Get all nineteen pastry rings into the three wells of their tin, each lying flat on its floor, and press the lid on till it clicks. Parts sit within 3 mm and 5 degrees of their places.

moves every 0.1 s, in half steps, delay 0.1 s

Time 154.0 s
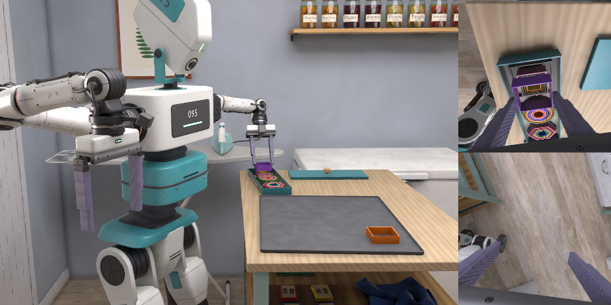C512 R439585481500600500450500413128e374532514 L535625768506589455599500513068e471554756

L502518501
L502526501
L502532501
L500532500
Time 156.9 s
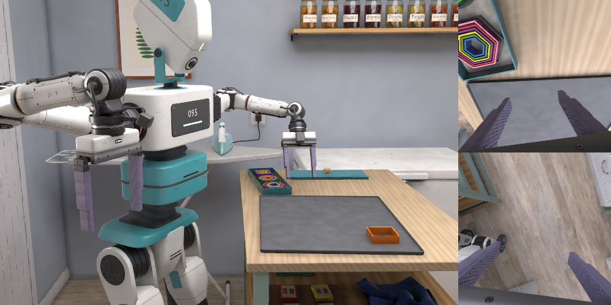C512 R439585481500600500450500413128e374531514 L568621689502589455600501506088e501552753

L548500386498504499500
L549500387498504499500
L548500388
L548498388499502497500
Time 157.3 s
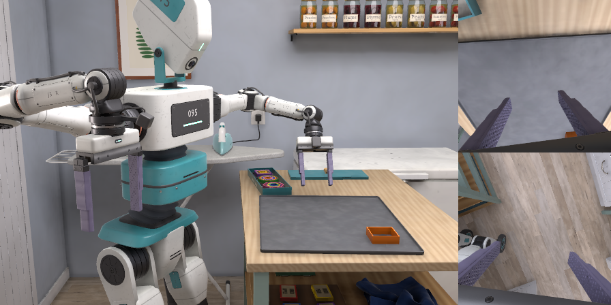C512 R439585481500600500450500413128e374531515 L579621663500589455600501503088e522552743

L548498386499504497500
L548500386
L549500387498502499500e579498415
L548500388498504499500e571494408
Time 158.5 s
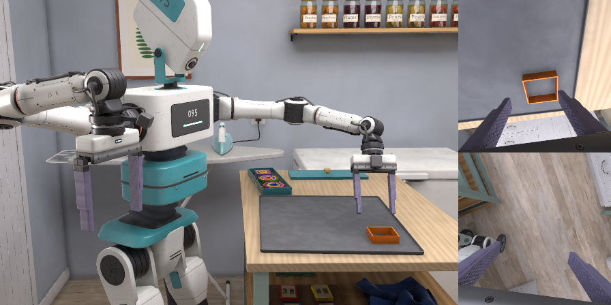C512 R439585481500600500450500413128e374531514 L609624590497589455600501496088e557557672

L514530475
L508518495
L504508500
hold
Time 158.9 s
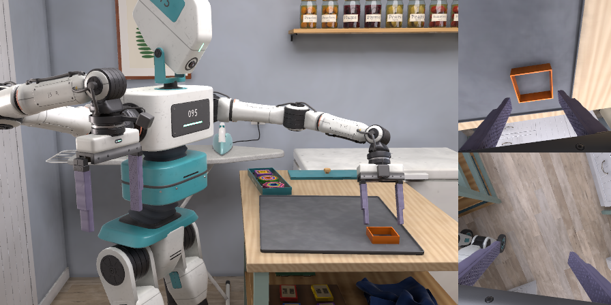C512 R439585481500600500450500413128e374531514 L610628586498589455600500496088e556559666

hold
L500514500
L500528500
L500530500
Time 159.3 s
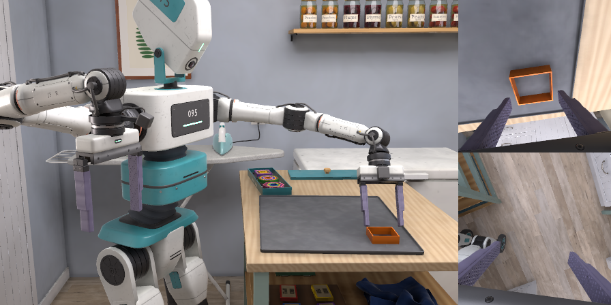C512 R439585481500600500450500413128e374531514 L610631586498589455600500496088e556561666

L502522501500500500486
L500514500
hold
hold
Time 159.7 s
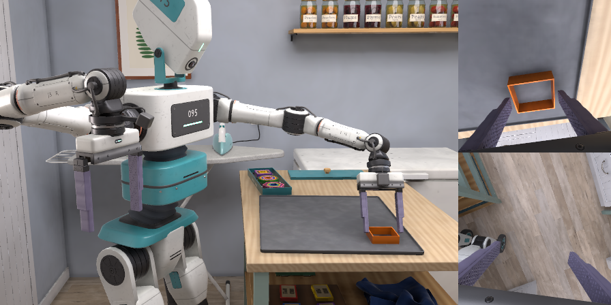C512 R439585481500600500450500413128e374531514 L610634586498589455600500496088e555562665

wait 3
L500500500500500500496
hold
hold
L500484500
L499466502
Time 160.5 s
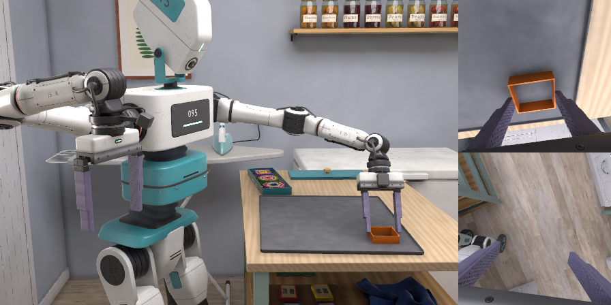C512 R439585481500600500450500413128e374531514 L610633586498589455600500496077e555562665

L494440517
L484428540
L469444573
L456474600499500502500e494474634
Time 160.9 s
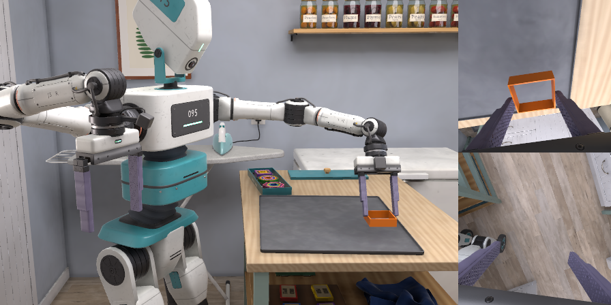C512 R439585481500600500450500413128e374531514 L606620598499589455600499497077e557555681

L452492614499498502500
L451500616
L451502616501498503500
L449502615501496503500
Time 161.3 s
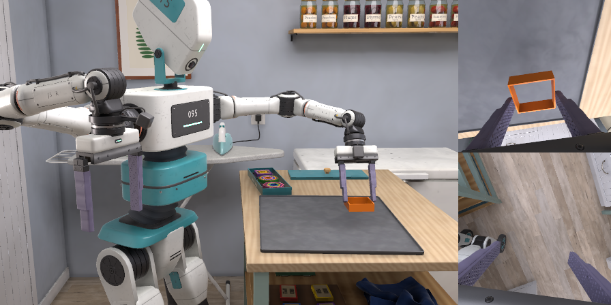C512 R439585481500600500450500413128e374532514 L597619620500589454600499499077e551552710

L451500616
L451500616501498503500
L450502618501498503500
L451504616502498501500
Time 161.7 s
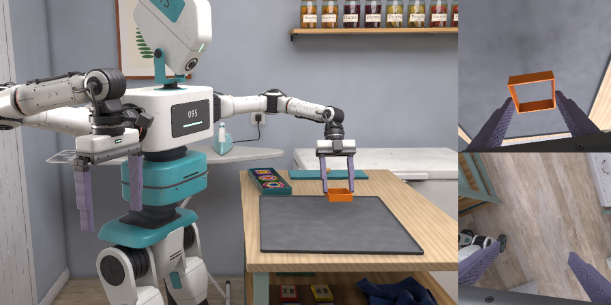C512 R439585481500600500450500413128e374532514 L585619649501589454600499502077e535553732

L451502616502496501500
L451500616
L453500617499498502500
L452502614499496502500
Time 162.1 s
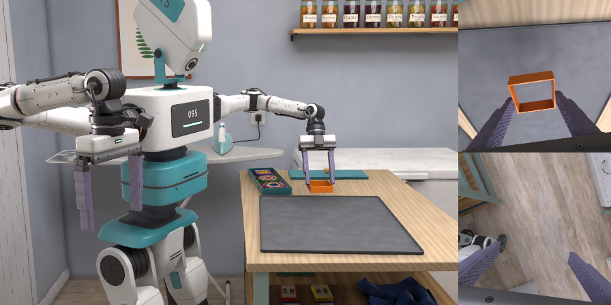C512 R439585481500600500450500413128e374532514 L576619671502589454600499504077e515552748

Re501500498 L452502614502496501500e403504540
L452500614502498501500e404506531
L452500614502498501500e410508521
L454502615502496501500
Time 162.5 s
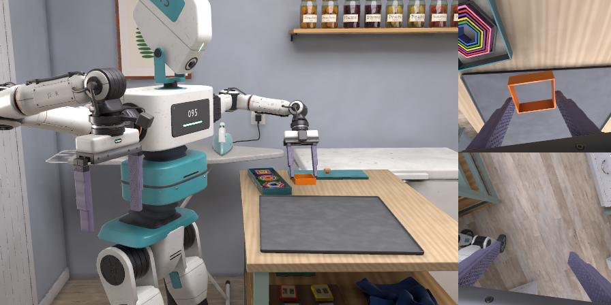C512 R439585481500600500450500413128e374532514 L565619696504589455600499507077e493553755

L454500615
L452500614502496501500
L452500614e438500500
L452502614500496500500e444506497
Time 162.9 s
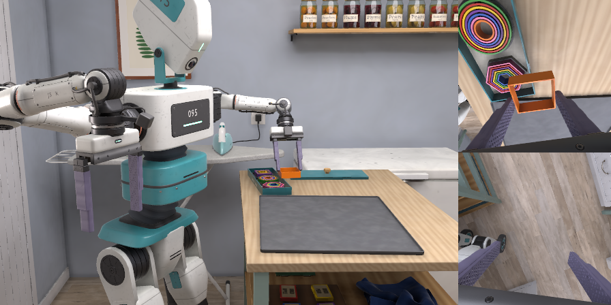C512 R439585481500600500450500413128e374532514 L555619722505589455600499509077e477553756

L452500614e459502497
Re498492503 L452500614501496503500e468500498
L452502614e481502497
L453504613502498501500
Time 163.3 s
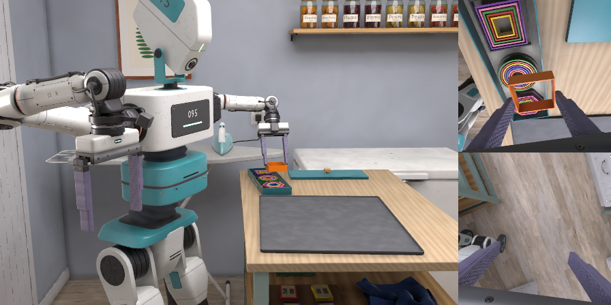C512 R439585481500600500450500414128e374531515 L544619747506589454599500512077e469554755

L458512606
L462520592
L475528560
L489528531
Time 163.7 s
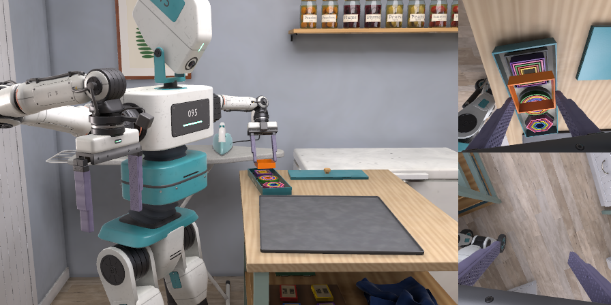C512 R439585481500600500450500413128e374531515 L536623767506589454599500513077e470555755

L498518511
hold
hold
hold
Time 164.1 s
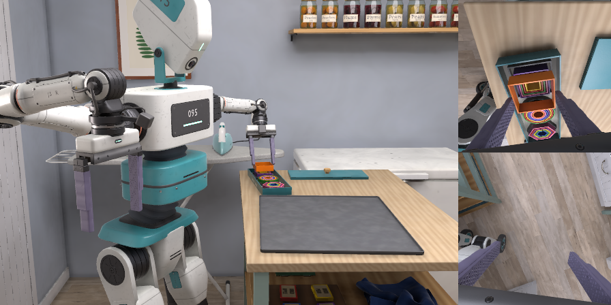C512 R439585481500600500450500413128e374531515 L536625768505589455599500513077e471555755

L500508500500498500500
L500518500
L500526500
L500530500
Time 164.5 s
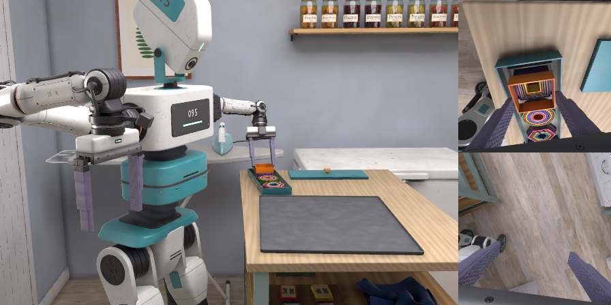C512 R439585481500600500450500413128e374531515 L536629768506589455599500513077e471557755

L502532501
L502528501500500500510
L500516500501500498506
hold
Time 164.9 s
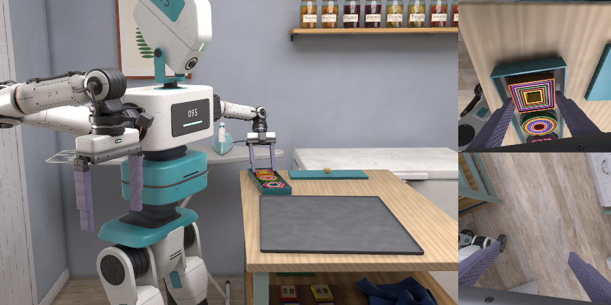C512 R439585481500600500450500413128e374531515 L536634768506589455599500513086e472559755

hold
hold
hold
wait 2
L500486500e497502501
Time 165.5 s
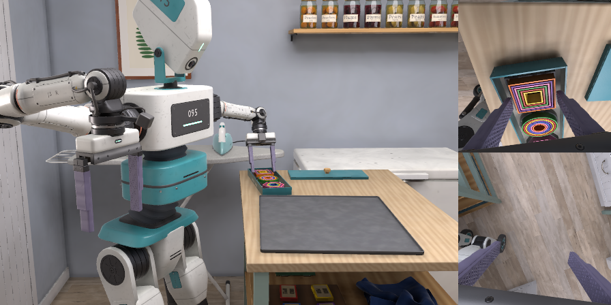C512 R439585481500600500450500413128e374531515 L536634768507589455599499513083e471559755

L504470500500498500500
L527452503500490500500
L554444504499478502500
L581460504499462502500
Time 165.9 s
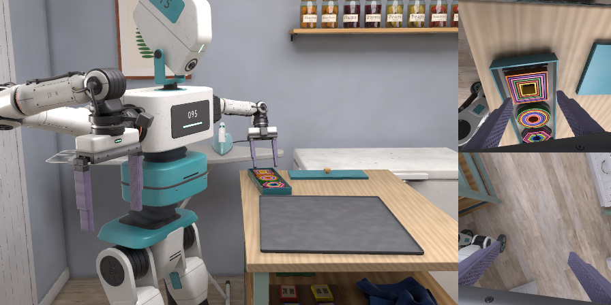C512 R439585481500600500450500413128e374532515 L542625768510589456598500522083e474556756

L594484506500446500464
L599496509501440498500
L601498510501440498500e531508501
Re500496500 L599500512500440500500
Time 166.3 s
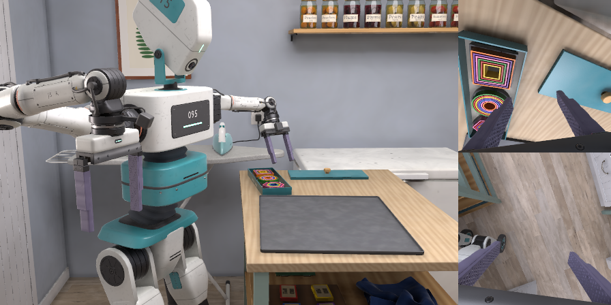C512 R439585481500600500450500413128e374531515 L563622770527589464580500560082e481556756

L599502512501440498500
L597502512501440498500
L597498512501440498500
L596500514500440500500
